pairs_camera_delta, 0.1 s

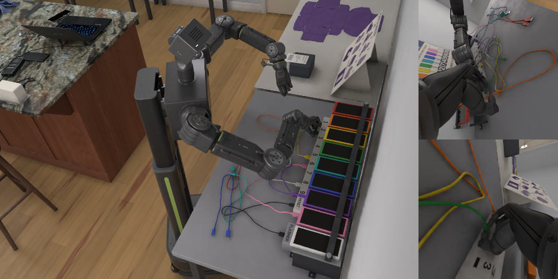R 488 -29 1847, 63 68 38, 35 -68 64, 7, tips 17 25 90, 15 51 91, 5 38 52, -8 36 46, -18 36 42. L 354 -217 1885, 45 66 61, 14 -72 68, 15, tips 14 -20 91, 14 -59 92, 6 -37 62, -8 -34 56, -17 -33 50. Base. Camera 1370, -11 -69 -71

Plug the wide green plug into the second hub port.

R: position x=-9 y=-1 z=+6 rotation rx=+1.0 ry=+1.3 rz=+1.1 grip=+5 thumb thumb_x=-1 thumb_y=-5 thumb_z=+0 index index_x=-1 index_y=+4 index_z=+0 middle middle_x=+0 middle_y=+0 middle_z=+1 ring ring_x=+0 ring_y=+0 ring_z=+0 little little_x=+0 little_y=+0 little_z=+0 | L: position x=+0 y=+0 z=+0 rotation rx=+0.0 ry=+0.0 rz=+0.0 grip=-1 thumb thumb_x=+0 thumb_y=+0 thumb_z=+0 index index_x=+0 index_y=+0 index_z=+0 middle middle_x=+0 middle_y=+0 middle_z=+0 ring ring_x=+0 ring_y=+0 ring_z=-1 little little_x=+0 little_y=+0 little_z=-1 | base forward=+0 left=+0 turn_left=+0.0
